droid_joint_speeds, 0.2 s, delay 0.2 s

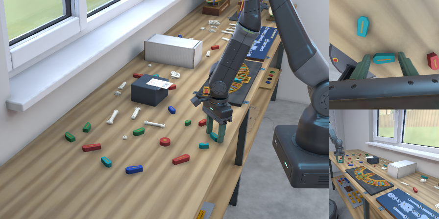R joints 11 43 118 0 20 -38, 371 -129 18, 0 0 -100, 45 -90 0, 58. Torso joints 427. Base. Camera 623 1234 833, -5 -88 -47, -100 4 3

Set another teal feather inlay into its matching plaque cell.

[0.00, -0.07, 0.00, 0.00, 0.07, 0.00, 0.68, 0.001, 0.000, 0.000, 0.00]
